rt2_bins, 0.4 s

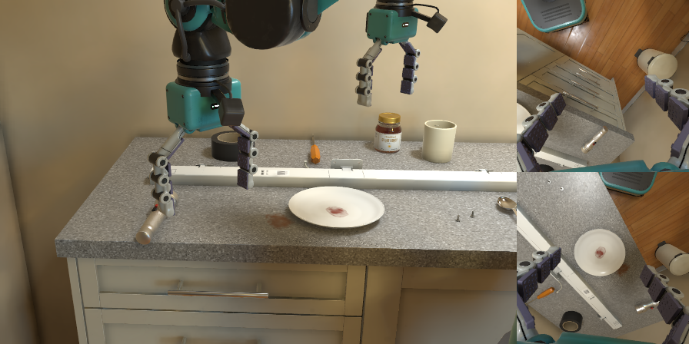R 517 -128 267, 0 0 -100, 0 100 0, 116. L 476 314 216, 2 -1 -100, 3 100 -1, 116. Camera -84 725 539, 69 -62 -38, -67 -74 0

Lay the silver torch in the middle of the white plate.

0 128 128 129 128 128 128 0 196 115 113 117 97 86 51
